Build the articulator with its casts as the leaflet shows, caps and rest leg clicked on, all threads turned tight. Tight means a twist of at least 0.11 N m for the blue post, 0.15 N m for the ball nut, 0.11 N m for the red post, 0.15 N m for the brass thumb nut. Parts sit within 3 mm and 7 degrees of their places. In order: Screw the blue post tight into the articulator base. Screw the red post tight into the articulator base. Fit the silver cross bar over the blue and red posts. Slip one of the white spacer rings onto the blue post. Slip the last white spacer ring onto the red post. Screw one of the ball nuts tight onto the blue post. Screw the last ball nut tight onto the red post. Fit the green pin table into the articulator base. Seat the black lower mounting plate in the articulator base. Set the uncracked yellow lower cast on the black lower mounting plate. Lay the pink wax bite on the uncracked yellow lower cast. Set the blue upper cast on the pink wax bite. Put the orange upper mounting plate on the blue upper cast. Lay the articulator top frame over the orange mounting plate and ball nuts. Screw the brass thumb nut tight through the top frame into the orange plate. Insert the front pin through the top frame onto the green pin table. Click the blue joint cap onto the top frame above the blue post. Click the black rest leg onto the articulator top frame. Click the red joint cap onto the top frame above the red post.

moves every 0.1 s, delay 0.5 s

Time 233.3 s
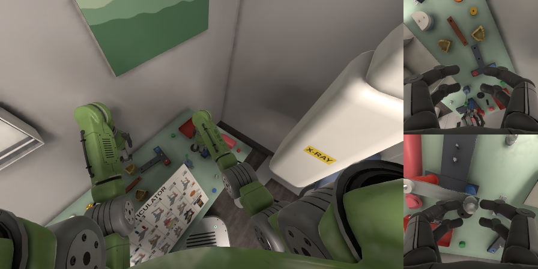C556 R503687356500600500477500403029t519477631i518523630m482522631r482478631e534621285 L417647327500600500473500596037t518526630i518474631m482474630r482526630e444605257 E493556

R500499500500501500500t500509500i500492500m500492500r500508500
R500499500500503500500t500501500i500499500m500498500r500502500
R501499500500504500500t500502499i500496498m500495498r500505498
R501499500500505500500t500504496i500491495m500493495r500507495
R500499500501504500500t500507496i500488494m500490494r500510494
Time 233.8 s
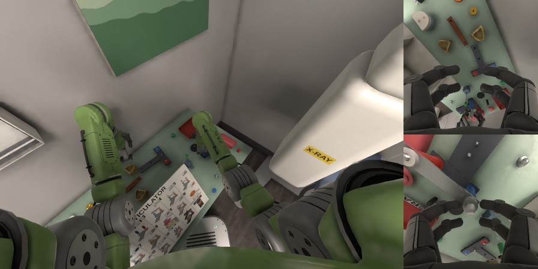C556 R503687356500600500498500400029t519477631i518523630m482522631r482478631e534621285 L417647327500600500473500596037t518526630i518474631m482474630r482526630e444605257 E493556

R500499500501508500500i500490495m500493496r500507496
R501499503500525500500t500508497i500488495m500494498r500506498
R502499506500545500500i500488495m500496500r500504500
R504499507500555500500t500509497i500487495
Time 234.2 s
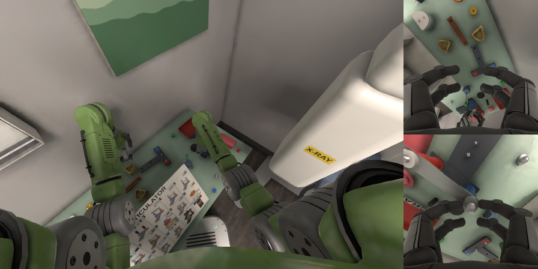C556 R503687356500600499494499400022t519481630i518519630m482517630r482483630e534621285 L417647327500600501473500596037t518526630i518474631m482474630r482526630e444605257 E493556

R505499507500557500500m500498500r500502500
R507499505500557500500
R508499504500557500500
R509500503500557500500
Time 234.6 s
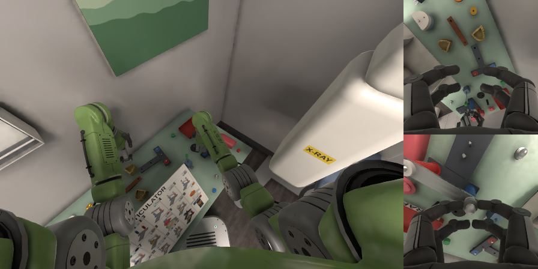C556 R503687357500600500468500405018t519483629i518518629m482508625r482492625e533620286 L417647327500600501473500596037t518526630i518474631m482474630r482526630e444605257 E493556

R509500501500557500500
R509500499500557500500
R510500498500557500500
R509500496500557500500
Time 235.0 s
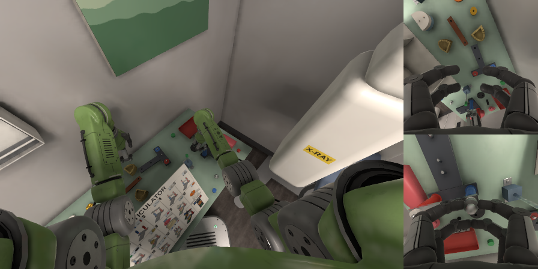C556 R505687360500600500409500458018t519484630i518518630m482507626r482493626e534617288 L417647327500600501473500596037t518526630i518474631m482474630r482526630e444605257 E493556

R509500495500557500500
R507500493499557500500
R506500491499557500500
R505500490500557500500
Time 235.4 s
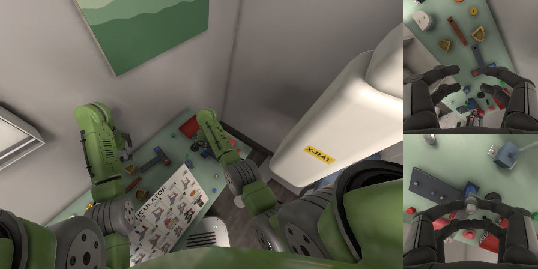C555 R509687360500600500408500539018t519484630i518518630m482507626r482493626e536614287 L417647327500600501473500596037t518526630i518474631m482474630r482526630e444605257 E493556

R503500490500557500500
R502500490499557500500i500486493
R500500490499557500500
R499500490500557500500
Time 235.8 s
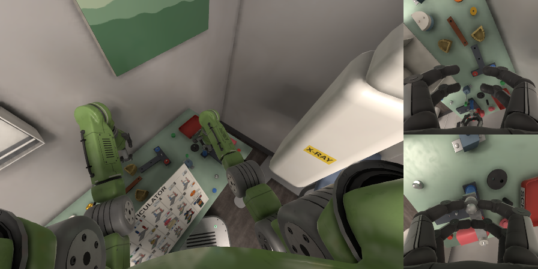C556 R511687357500600500465500594018t519484630i518518631m482507626r482493626e537612285 L417647327500600500473500596037t518526630i518474631m482474630r482526630e444605257 E493556

R497500491500557500500
R496501492500557500500
R495501494499557500500
R494500496499557500500
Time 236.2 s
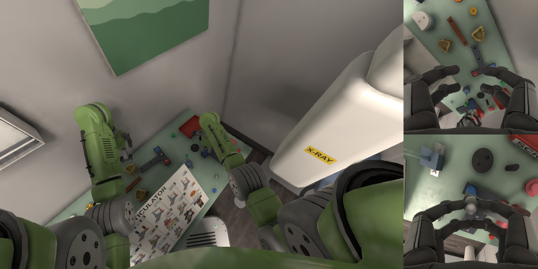C556 R511687354499600500545500589018t519484631i518518631m482507626r482493626e537609282 L417647327500600500473500596037t518526630i518474631m482474630r482526630e444605257 E493556

R494500497500553500500
R496500497500534500500
R499500497500513500500
hold
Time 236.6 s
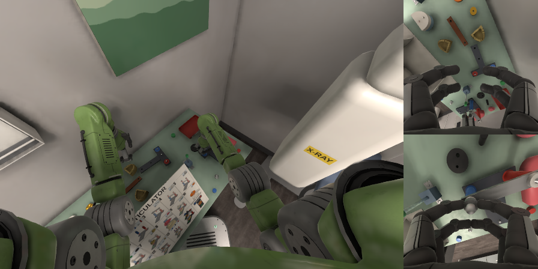C556 R508687352500600500596500527018t519484631i518517631m482507626r482493626e536606281 L417647327500600500473500596037t518526630i518474631m482474630r482526630e444605256 E493556

R501500496500500500500
hold
hold
R501499499500500500500
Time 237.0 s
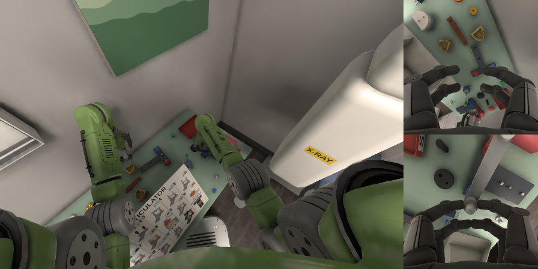C556 R506687352500600500595500467018t519483631i518517630m482507626r482493626e535604282 L417647326500600500473500596037t518526630i518474631m482474630r482526630e444605256 E493556

hold
hold
hold
R501499499
hold
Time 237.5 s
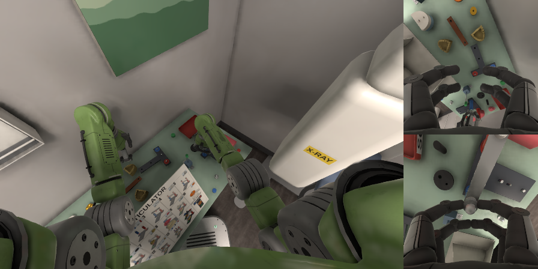C556 R506687352499600500594501466018t519483631i518517630m482507626r482493626e535604283 L417647326500600500473500596037t518526630i518474631m482474630r482526630e444605256 E493556

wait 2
Ri500488494
R501500497500498500500t500504498i500494497m500499500r500501500
R501500496500496500500t500499500i500499500m500501500r500499500e500504498
R501500496500496500500i500501500e500507498 Le500500501
R501500497500492500500t500499500i500502500m500502500r500498500
R504501497500474500500t500499500i500502500m500502500r500498500
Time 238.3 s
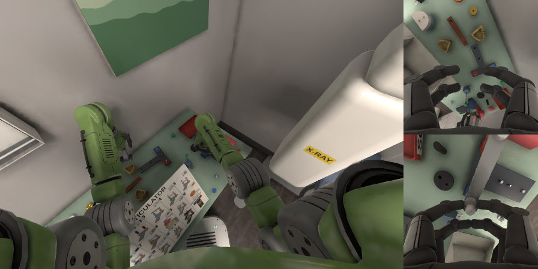C556 R506687352499600500594501466017t519484631i518516630m482507626r482493626e535604283 L417647327500600500473500596037t518526630i518474631m482474630r482526630e444605257 E493556

R508500497500455500500t500497499i500503499m500504500r500496500
R510500499500446500500t500494500i500507500m500511503r500489503
R509499502501444500500t500495499i500505500m500511503r500489503
R508499504501443500500t500498500i500502501m500510504r500490504
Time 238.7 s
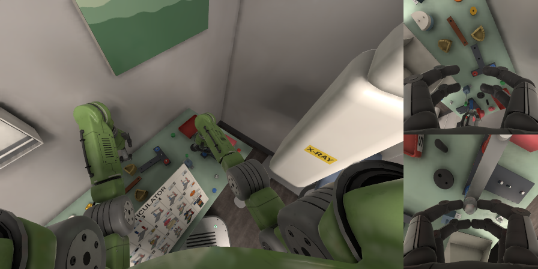C556 R506686352499600500596501473021t519481631i518518631m482508626r482492626e535605282 L417646327500600501473500596037t518526630i518474631m482474630r482526630e444604257 E493556

R507499505500443500500t500501500i500499500
R505499507500443500500
R504499507500443500500
R503500507500443500500r500499500
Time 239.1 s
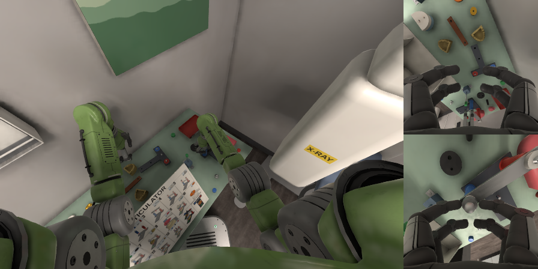C556 R509686352500600500590500543032t519476631i518524631m482517628r482483628e537607281 L417646327500600501473500596037t518526630i518474631m482474630r482526630e444604257 E493556

R501499508500443500500m500501500
R499499507500443500500
R498499507500443501500
R496500506501443501500
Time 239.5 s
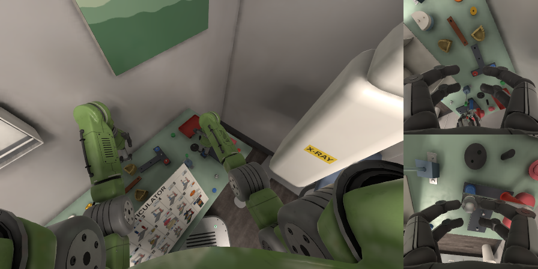C556 R511686354500600500529500596030t519477631i518523631m482522630r482478630e537610283 L417646327500600500473500596037t518526630i518474631m482474630r482526630e444604257 E493556

R495500505501443500500
R493499503500443500500
R492498502500444500500
R492499501500444500500
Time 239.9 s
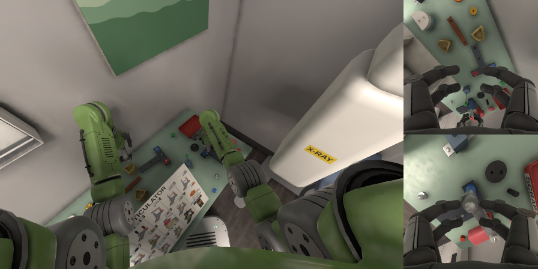C556 R511686358500600499450500586030t519477631i518523631m482523630r482478630e536612286 L417646327500600501473500596037t518526630i518474631m482474630r482526630e444604257 E493556

R492500499500443500500
R492500497500443500500
R493499495501443501500
R494499494501443501500
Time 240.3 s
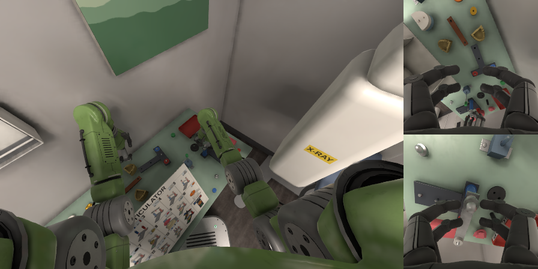C556 R508686360500600500402500522030t519477631i518523631m482523630r482478630e535613288 L417646327500600501473500596037t518526630i518474631m482474630r482526630e444604257 E493556

R495500492500443500500
R496499492500444500500
R498499491500447500500
R500499494500466500500
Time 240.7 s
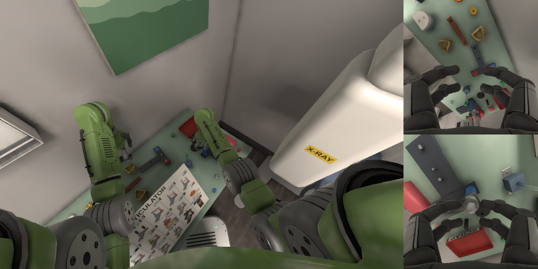C556 R505686359500600500418500443030t519477631i518523631m482523630r482477630e534616288 L417646327500600500473500596037t518526630i518474631m482474630r482526630e444604257 E493556

R500500497500487500500
hold
hold
R501499499500502500500t500503500i500497500m500498500r500502500
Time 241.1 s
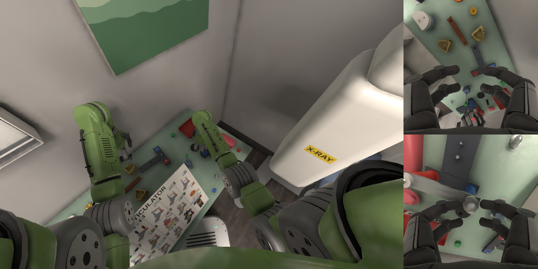C556 R503686356500600500484500401030t519477631i518523631m482523630r482477630e534618285 L417646327500600500473500596037t518526630i518474631m482474630r482526630e444604257 E493556

R501499500500504500500t500509500i500492500m500492500r500508500
R501499500500504500500t500501500i500499500m500499500r500501500
R500499500500504500500t500502498i500495498m500495498r500505498
R500499499500504500500t500504497i500491495m500492496r500507496
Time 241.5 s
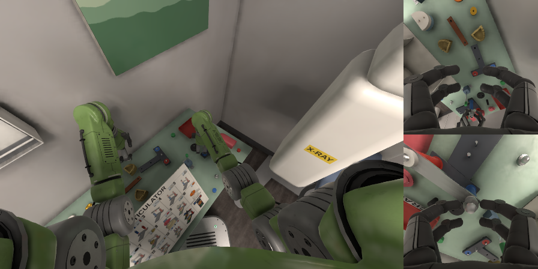C556 R502686356500600500495500400030t519477631i518523631m482523630r482477630e533619285 L417646327500600500473500596037t518526630i518474631m482474630r482526630e444604257 E493556

R501499500500508500500t500508496i500488494m500489495r500511495
R502499503500526500500
R503499506500545500500t500508497i500488495m500494498r500507498
R505499507500554500500t500509497i500487495m500496499
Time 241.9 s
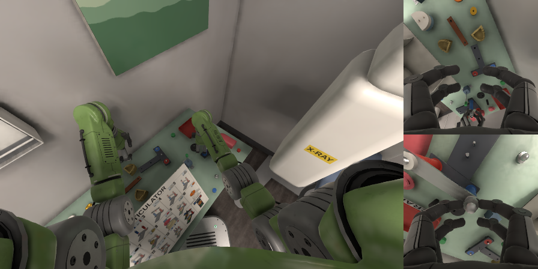C556 R503686356500600500490500400023t519481630i518520631m482519630r482481630e533619285 L417646327500600501473500596037t518526630i518474631m482474630r482526630e444604257 E493556

R507499506501556500500
R508499504501557500500i500486494
R508500503500557500500
R509500501500557500500
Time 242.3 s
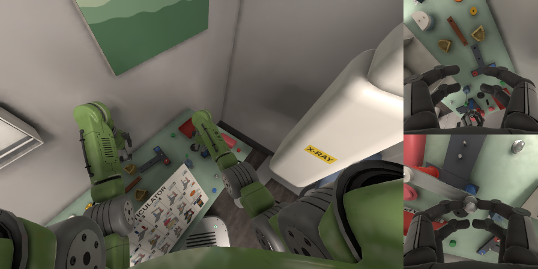C556 R503686357500600499456500410018t519483630i518517630m482508625r482492625e533617287 L417646327500600500473500596037t518526630i518474631m482474630r482526630e444604257 E493556

R509500500500557500500
R509500498500557500500
R509500496500557500500
R508500495500557500500
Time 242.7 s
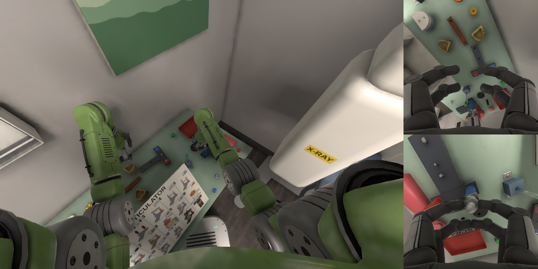C556 R506686360500600500404500471018t519484630i518518631m482507625r482493626e534614288 L417646327500600501473500596037t518526630i518474631m482474630r482526630e444604257 E493556

R507500493500557500500
R505500492500556500500
R504500492500557500500
R502500491500557500500
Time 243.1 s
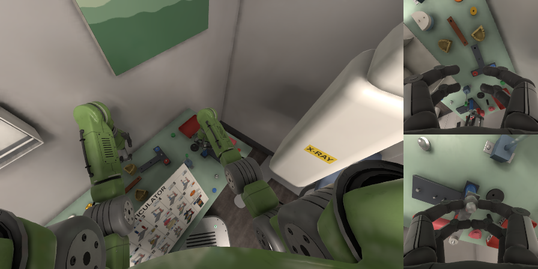C556 R509686360500600500414500550018t519484631i518518631m482507625r482493626e535612288 L417646327500600501473500596037t518526630i518474631m482474630r482526630e444604257 E493556

R501500491500557500500
R499500491500557500500
R497500492500557500500
R496500493500557500500
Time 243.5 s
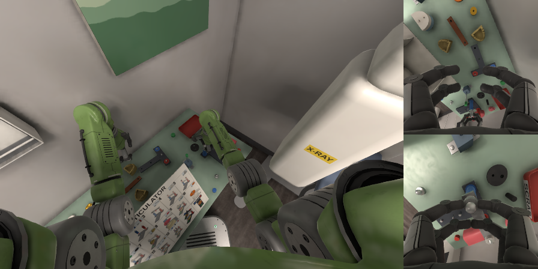C556 R511686357500600500478500598018t519483631i518517631m482507625r482493626e537609285 L417646327500600500473500596037t518526630i518474631m482474630r482526630e444604257 E493556

R495500494500557500500
R493500495500557500500
R493500497500557500500
R492500499500557500500
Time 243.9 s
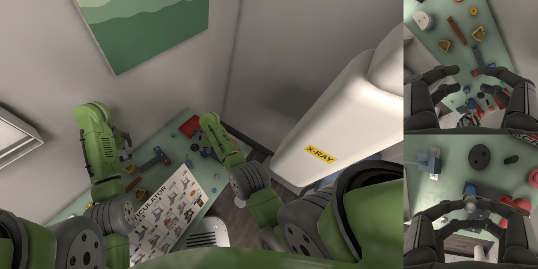C556 R511686353500600500557500582018t519483631i518517631m482507625r482493626e537607282 L417646327500600500473500596037t518526630i518474631m482474630r482526630e444604257 E493556

R493500500500553500500
R496500500500534500500
R499500500500514501500
hold
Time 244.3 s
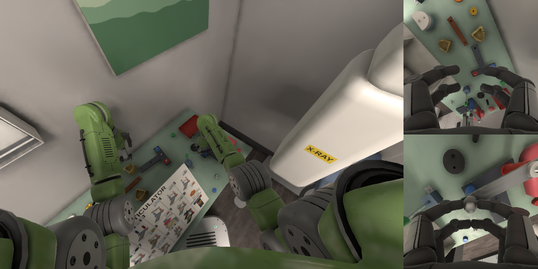C556 R508686351500600500599500514018t519483631i518517631m482507625r482493626e536604282 L417646327500600501473500596037t518526630i518474631m482474630r482526630e444604257 E493556

R501500499
Rt500507497i500490496
R501500499499498500500t500502499i500496499m500499500r500501500
R502500499499497499500t500499500i500501500m500501500r500499500e500503501
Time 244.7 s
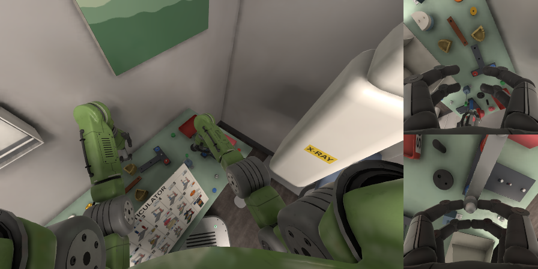C556 R505686352500600500593500464018t519483631i518517631m482507625r482493626e535601283 L417646327500600501473500596037t518526630i518474631m482474630r482526630e444604257 E493556

R502500499500496500500t500499500
R502500499500492500500t500498500i500502500m500502500r500498500
R505500499500474500500t500498500i500502500m500503500r500497500
R508500499500454500500t500495499i500505499m500508501r500492501
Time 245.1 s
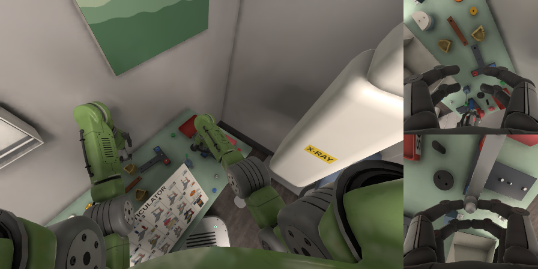C556 R505686352499600500594501465018t519483631i518517631m482507626r482493626e535601283 L417646327500600501473500596037t518526630i518474631m482474630r482526630e444604257 E493556

R509499499500444500500t500496500i500505500m500511503r500489503
R509499501500442500500i500503500m500510504r500489504
R508500503500442500500t499500500m500507503
R507499505500442501500m500504502r500496502
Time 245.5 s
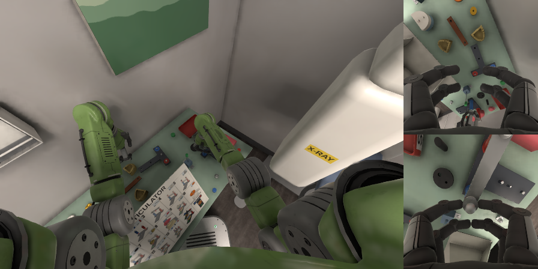C556 R506686351500600500598500483023t519480631i518519631m482509626r482491626e535602283 L417646327500600500473500596037t518526630i518474631m482474630r482526630e444604257 E493556

R506499506500442501500m500503501r500498501
R505500507500442500500
R503500508500442500500
R501499508500442500500r500499500
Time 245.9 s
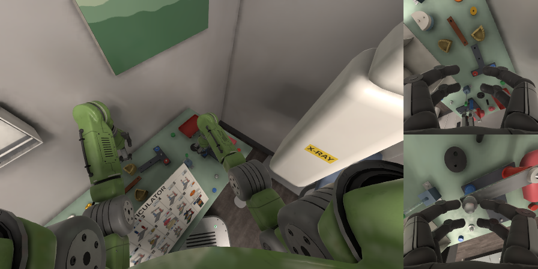C556 R510686352500600500580500560031t519476631i518523631m482520629r482480629e537605282 L417646327500600501473500596037t518526630i518474631m482474630r482526630e444604257 E493556

R498499508500442500500
R497499507500445500500
R498499504501465501500
R500499500501487501500
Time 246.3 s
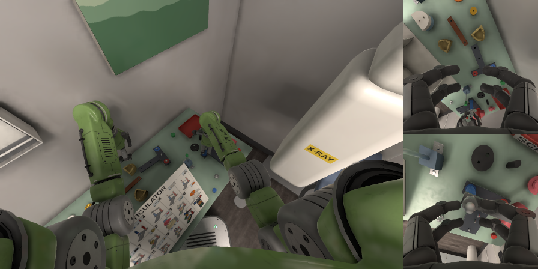C556 R511686355500600499508501600030t518477630i518523631m482522630r482478630e537608284 L417646327500600501473500596037t518526630i518474631m482474630r482526630e444604257 E493556

R501499499500498500500
hold
hold
R501500498500501500500t500503500i500497500m500498500r500502500
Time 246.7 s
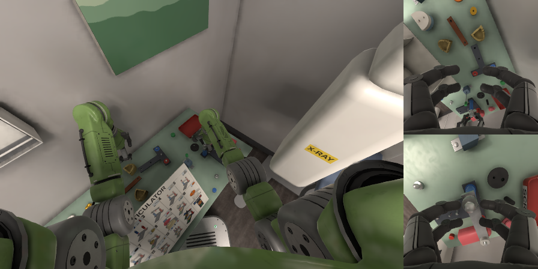C556 R511686358500600500441500581030t518477630i518523631m482523630r482477630e536609287 L417646327500600500473500596037t518526630i518474631m482474630r482526630e444604257 E493556

R501500498500502500500t500505500i500495500m500496500r500505500
R501500498500503500500i500495500m500495500
R501499498501503500500t500503500i500495500m500496500r500505500
R501499498501503500500t500502500i500495500m500496500r500505500
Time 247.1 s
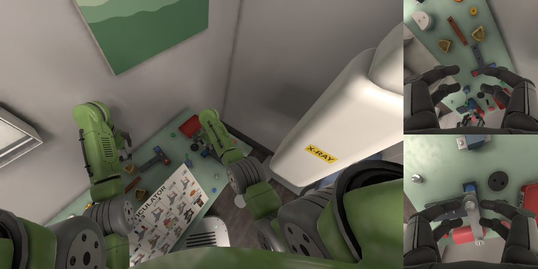C556 R511686359500600500439500580030t518477630i518523631m482523630r482477630e536609287 L417646327500600501473500596037t518526630i518474631m482474630r482526630e444604257 E493556

R501499499500503500500t500503500i500500499m500496500r500505500
R501500498500503500500t500498500i500500499m500496500r500505500
R501500498500502500500m500496500r500505500
R500501499m500496501r500505501
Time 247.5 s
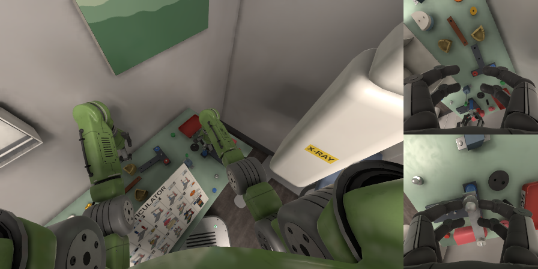C556 R511686358500600500442500582021t518481631i518519631m482518630r482482630e536609286 L417646327500600500473500596037t518526630i518474631m482474630r482526630e444604257 E493556

R501502499500502500500m500496501r500505501
R501502498500508500500m500495500r500505500
R502500497500513500500m500495500r500505500
R502499496500516500500m500494500
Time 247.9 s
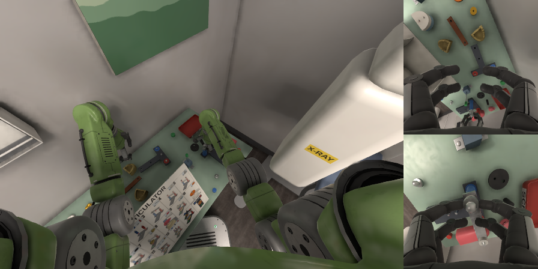C556 R511686358500600500445500584023t518481631i518519631m482514630r482488630e536609286 L417646327500600500473500596037t518526630i518474631m482474630r482526630e444604257 E493556

R502499496500516500500t500506498i500494497m500494496r500506496
R501500497500510500500t500515493i500481489m500483487r500518486
R501500499500504500500t500521487i500471479m500474476r500527475
R501499499t501521485i500469476m500472474r500529473
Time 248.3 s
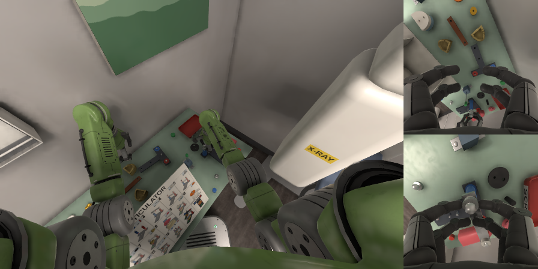C556 R511687358500600500454500589023t518480631i518519631m482509631r482494631e536609286 L417646327500600500473500596037t518526630i518474631m482474630r482526630e444604257 E493556

Rt501521486i500468477r500529474
hold
hold
hold
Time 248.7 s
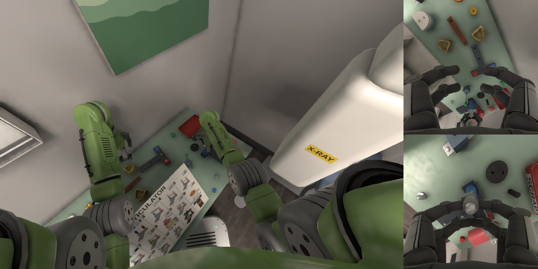C556 R511687357500600500468501595017t518484629i518517629m482506629r482496629e536609286 L417646327500600500473500596037t518526630i518474631m482474630r482526630e444604257 E493556

R501499499500507501500
R501499498500514501500
R501499497500517500500
R501499497500517500500
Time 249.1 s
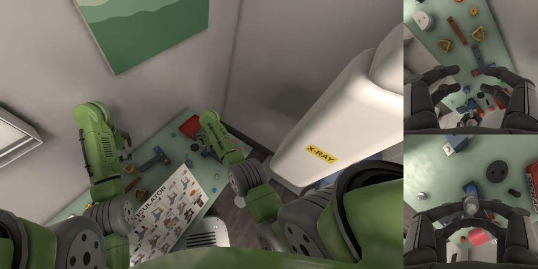C556 R511687357500600500469500595016t517486630i518518630m482506629r482496629e536609286 L417646327500600501473500596037t518526630i518474631m482474630r482526630e444604257 E493556

R501499498500511500500
hold
hold
hold
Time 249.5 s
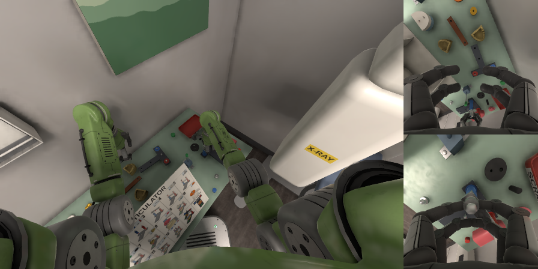C556 R511687356500600500483500599016t517485630i518518630m482506629r482496629e537608285 L417646327500600500473500596037t518526630i518474631m482474630r482526630e444604257 E493556

hold
R501499499501508500500
R501499498501515500500
R501499497500518500500t502521484i499468477
R501499497500516500500
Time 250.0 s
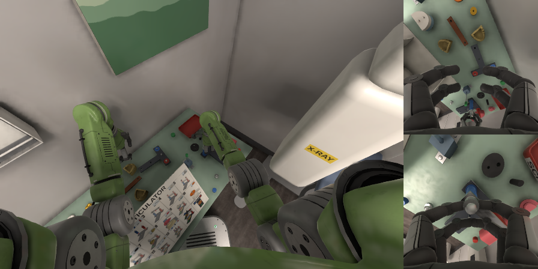C556 R512687356500600499492501600016t517485630i518518630m482506629r482496629e537608285 L417646327500600501473500596037t518526630i518474631m482474630r482526630e444604257 E493556

R501499498500511500500
hold
Ri499468476
Ri499468476
